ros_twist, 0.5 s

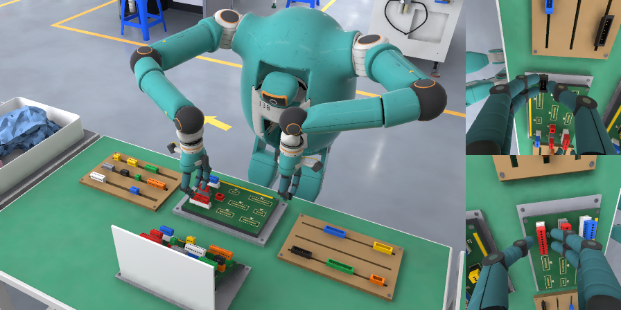R 498 -102 83, -7 0 -100, -100 7 7, 25, tips 0 -22 145, 12 19 147, -12 20 146. L 418 142 103, -5 0 -100, 100 0 -5, 9, tips 0 13 145, 12 -14 147, -12 -13 147. Base. Camera 1302 399 880, -73 -35 -58, -44 90 2

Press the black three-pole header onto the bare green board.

right_twist: {linear: {x: -0.016, y: -0.206, z: 0.011}, angular: {x: -0.02, y: -0.01, z: -0.37}}
right_gripper: {position: 0.026}
right_thumb: {thumb_x: 0.000, thumb_y: 0.000, thumb_z: 0.000}
right_index: {index_x: 0.000, index_y: 0.000, index_z: 0.000}
right_middle: {middle_x: 0.000, middle_y: 0.000, middle_z: 0.000}
left_twist: {linear: {x: -0.011, y: -0.241, z: -0.002}, angular: {x: 0.00, y: 0.02, z: 0.00}}
left_gripper: {position: 0.000}
left_thumb: {thumb_x: 0.000, thumb_y: 0.000, thumb_z: 0.000}
left_index: {index_x: 0.000, index_y: 0.000, index_z: 0.000}
left_middle: {middle_x: 0.000, middle_y: 0.000, middle_z: 0.000}
cmd_vel: {linear: {x: 0.000, y: 0.000}, angular: {z: 0.000}}
